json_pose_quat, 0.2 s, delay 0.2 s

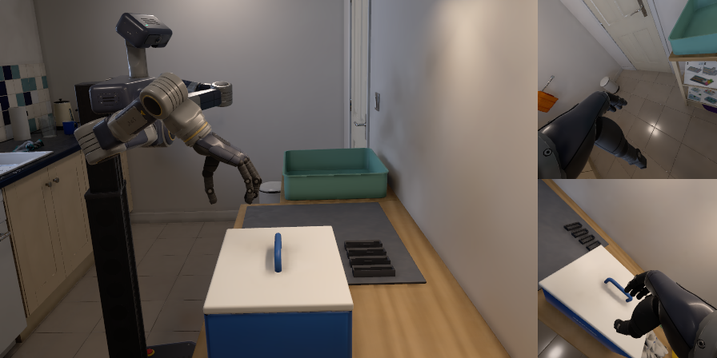R 257 -705 326, -2 0 -100, 100 -4 -2, 55, tips 15 12 124, 21 82 125, 4 82 125, -12 82 121, -28 84 110. L 162 627 273, 0 0 -100, -71 -71 0, 96, tips 15 12 123, 21 -106 124, 4 -106 125, -13 -107 122, -28 -104 102. Base. Camera 200 -1626 612, 14 95 -27, 99 -16 -4
{"right": {"position": [0.257, -0.705, 0.326], "rotation": [0.005, -0.722, -0.692, 0.007], "gripper": 0.055, "thumb": [0.015, 0.012, 0.124], "index": [0.021, 0.082, 0.125], "middle": [0.004, 0.082, 0.125], "ring": [-0.012, 0.082, 0.121], "little": [-0.028, 0.084, 0.110]}, "left": {"position": [0.162, 0.627, 0.273], "rotation": [0.001, 0.924, -0.382, 0.001], "gripper": 0.096, "thumb": [0.015, 0.012, 0.123], "index": [0.021, -0.106, 0.124], "middle": [0.004, -0.106, 0.125], "ring": [-0.013, -0.107, 0.122], "little": [-0.028, -0.104, 0.102]}, "base": [0.000, 0.000, 0.000]}

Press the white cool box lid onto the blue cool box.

{"done": true}
